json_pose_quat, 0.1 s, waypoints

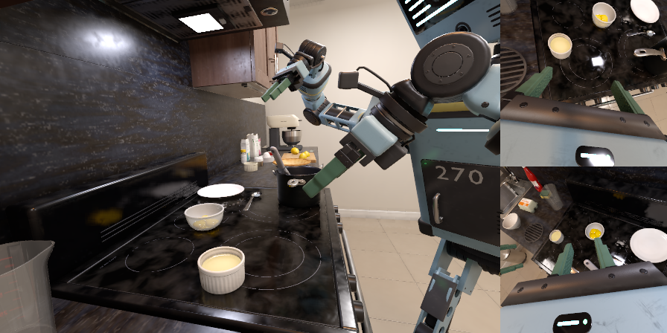R 402 -422 374, 78 -4 -63, -8 -100 -3, 40. L 527 -84 203, 26 -66 -70, -92 -39 3, 110. Camera 831 194 304, -48 -86 -19, -86 50 -5
{"right": {"position": [0.402, -0.422, 0.374], "rotation": [0.001, 0.901, -0.042, 0.433], "gripper": 0.040}, "left": {"position": [0.527, -0.084, 0.203], "rotation": [0.222, 0.774, -0.504, 0.314], "gripper": 0.110}}

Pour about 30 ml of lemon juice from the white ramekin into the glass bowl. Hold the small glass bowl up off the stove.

{"right": {"position": [0.464, -0.454, 0.311], "rotation": [-0.003, 0.906, -0.058, 0.419]}, "left": {"position": [0.582, -0.137, 0.147], "rotation": [0.195, 0.807, -0.421, 0.365]}}
